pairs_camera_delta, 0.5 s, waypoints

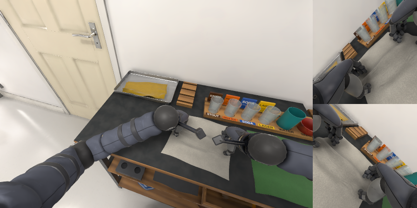R 269 167 546, 0 69 72, 20 -71 68, 39, tips 15 22 123, 21 73 124, 4 79 124, -12 80 122, -27 79 111. L 98 115 597, 1 69 73, -53 62 -58, 37, tips 16 -27 123, 21 -77 125, 4 -82 125, -13 -81 121, -27 -81 111. Base. Head 7 46. Camera 522, 0 -70 -72

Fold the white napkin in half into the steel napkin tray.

R: position x=+1 y=+0 z=+4 rotation rx=+0.6 ry=+0.3 rz=+0.0 grip=+22 thumb thumb_x=+0 thumb_y=-15 thumb_z=+2 index index_x=+0 index_y=+10 index_z=+1 middle middle_x=+0 middle_y=+4 middle_z=+1 ring ring_x=+0 ring_y=+3 ring_z=+0 little little_x=-1 little_y=+6 little_z=-2 | L: position x=+0 y=+3 z=+3 rotation rx=-0.2 ry=-0.1 rz=+0.1 grip=+24 thumb thumb_x=-1 thumb_y=+21 thumb_z=+1 index index_x=+0 index_y=-7 index_z=+0 middle middle_x=+0 middle_y=-2 middle_z=+0 ring ring_x=+0 ring_y=-2 ring_z=+0 little little_x=+0 little_y=-5 little_z=-2 | base forward=+0 left=+0 turn_left=+0.0
